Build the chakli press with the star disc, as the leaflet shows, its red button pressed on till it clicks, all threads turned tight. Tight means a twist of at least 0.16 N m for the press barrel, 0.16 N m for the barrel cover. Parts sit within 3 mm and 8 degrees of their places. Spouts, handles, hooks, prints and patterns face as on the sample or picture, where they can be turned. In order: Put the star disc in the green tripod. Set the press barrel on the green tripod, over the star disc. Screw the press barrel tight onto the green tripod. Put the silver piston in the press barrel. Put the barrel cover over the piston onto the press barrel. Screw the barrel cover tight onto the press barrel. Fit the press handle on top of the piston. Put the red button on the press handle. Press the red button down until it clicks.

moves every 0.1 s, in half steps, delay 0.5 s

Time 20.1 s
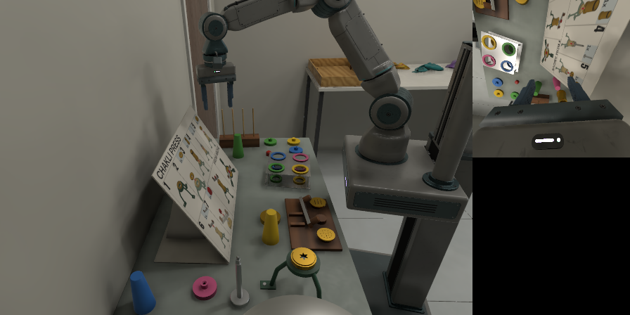C530 R488581478500600500403500476066e573509499

R463548588502492502500
R465562580500494502500
R471578568500496500500
R475590556500496500500
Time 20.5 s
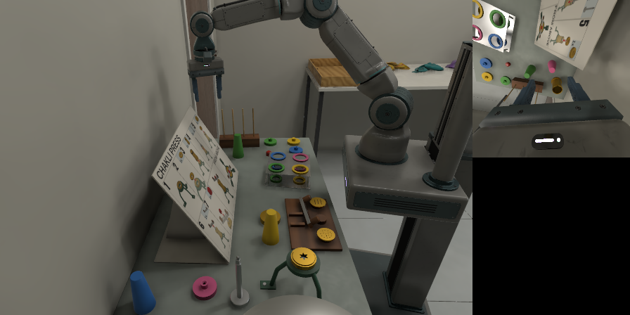C530 R478582500500600500405500470066e566517507

R481598538500496502500
R490598526
R496584514502498500500
R498562506e492528514
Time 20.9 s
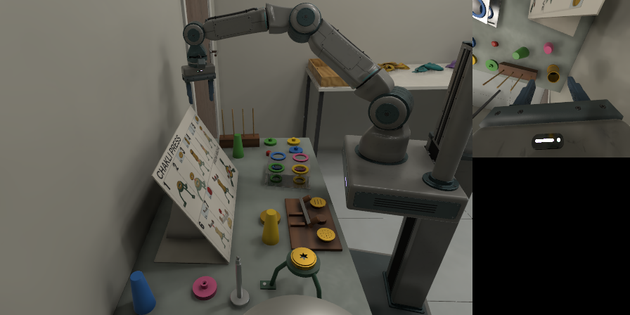C530 R470593519500600500406500465066e558529514

R498532502
hold
hold
R500500498
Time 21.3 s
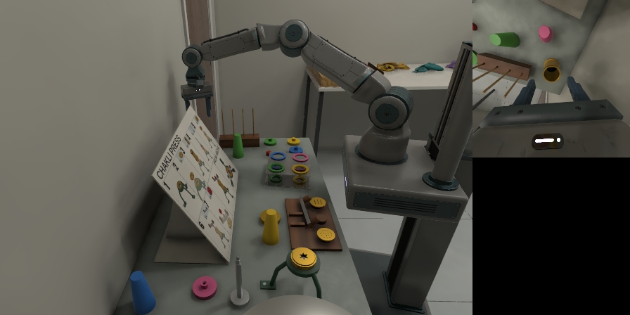C530 R466613528500600500407500463066e552541519

R500504500
R498522502
R496540504500502500500
R498544504
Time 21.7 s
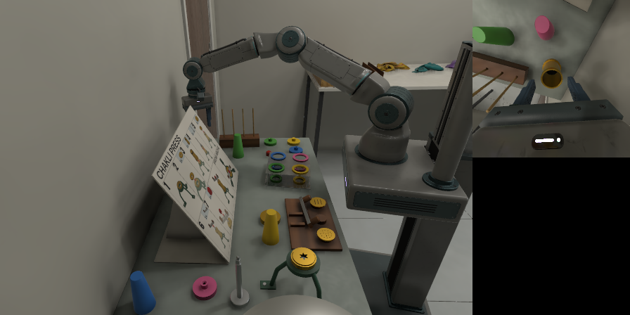C530 R465622529500600500407500462066e551545521

R500534502
R502522500
R500516500
hold
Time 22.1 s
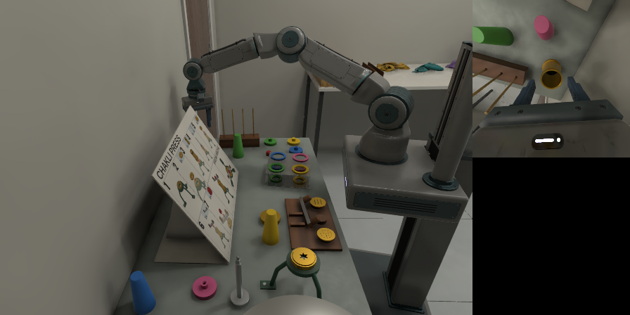C530 R465624529500600500407500462066e551545521

R500502500500500502460
R500500500500498502460
R500500500500496500460
R500500500500496498490
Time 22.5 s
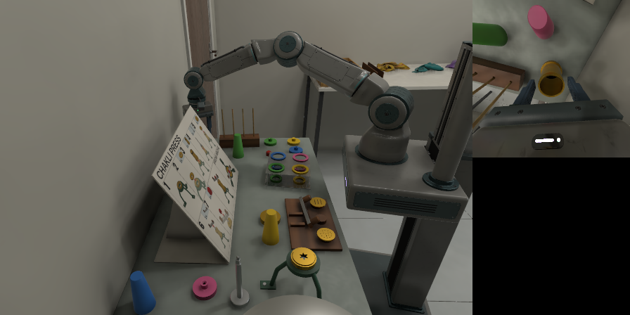C530 R465631530500600500407500463066e549549522

R500500500500498500490
R500500500500500500490
hold
R500500500
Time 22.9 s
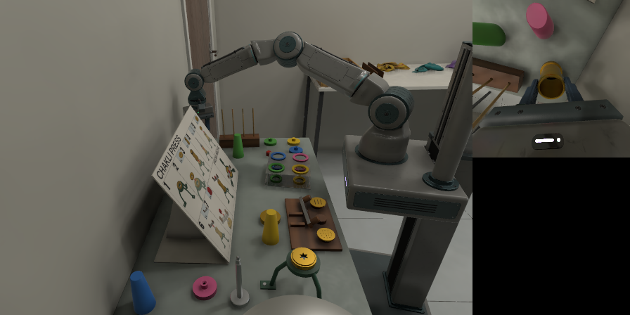C530 R465632530499600500407500462050e549549522

hold
hold
R500476500
R500448498
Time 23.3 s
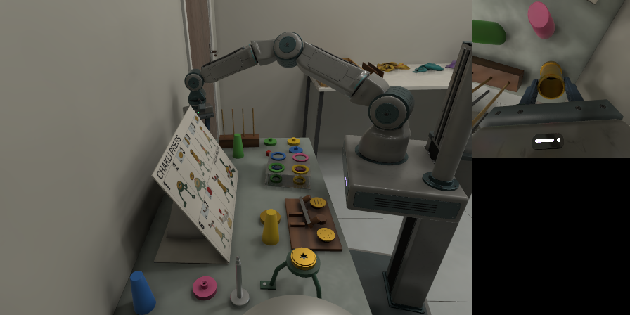C530 R465632530500600500408500461050e549549522

R502414496500498500500
R506394490500496500500
R508386484500490500500
R510388476500484500500
R512394468500476500500
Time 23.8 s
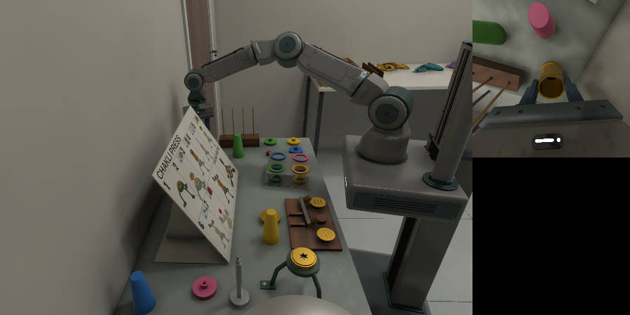C530 R465631530500600500408500461050e549549522

R517398460500468500500
R523404448500464500500
R529412436500462500500
R533424426500462500500
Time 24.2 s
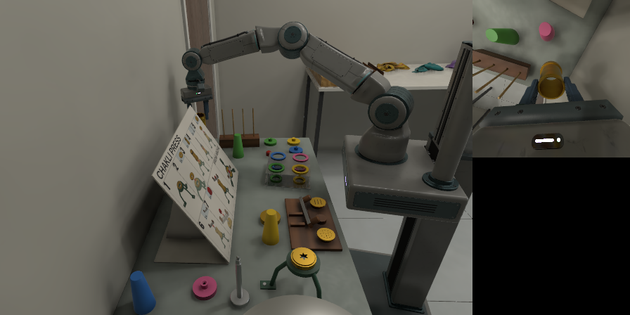C530 R466611528500600500410500457050e553540519

R535434418500462500500e534454482
R539448411500460500500
R541460407500460500500
R543470403498460500500
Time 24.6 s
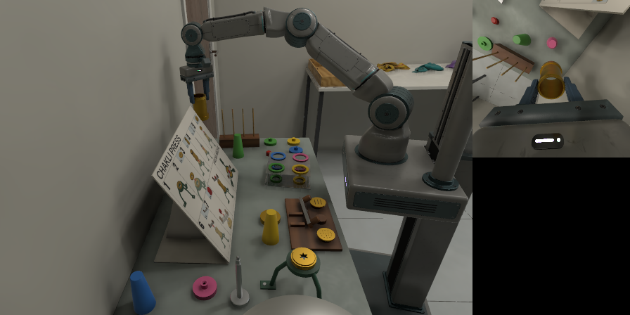C530 R469589519500600500421500439050e558530514

R543478401498462500500
R543488401500462500500
R545496399500460500500
R543502399500460500500
